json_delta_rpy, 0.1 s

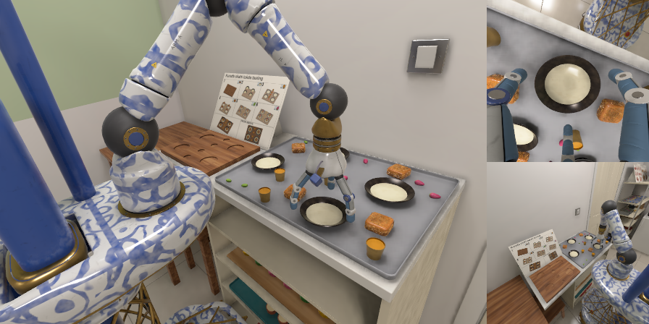R 381 -271 52, 0 0 -100, 16 99 0, 136, tips 0 -76 147, 66 38 147, -66 38 147. Base. Camera -90 -569 460, 54 70 -46, 75 -65 -11

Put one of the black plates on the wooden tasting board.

{"arm": {"position": {"x": -0.1, "y": 0.5, "z": -7.4}, "rotation": {"roll": -0.3, "pitch": -0.5, "yaw": 0.0}}}
